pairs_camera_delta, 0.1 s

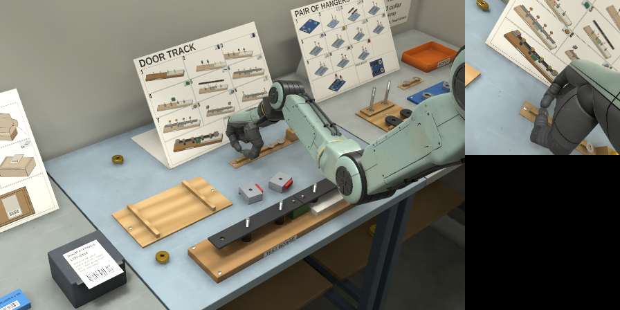R 28 -5 1623, -4 81 58, -62 -48 62, 4, tips 22 37 128, 24 70 131, 8 52 80, -13 49 71. Base. Camera 1812, 4 -82 -57

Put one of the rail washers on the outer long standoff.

position x=+1 y=+10 z=-40 rotation rx=-0.2 ry=+0.0 rz=-0.1 grip=-4 thumb thumb_x=+0 thumb_y=+3 thumb_z=-1 index index_x=+0 index_y=-4 index_z=-2 middle middle_x=+0 middle_y=+0 middle_z=-1 ring ring_x=+0 ring_y=+1 ring_z=-1 | base forward=+0 left=+0 turn_left=+0.0
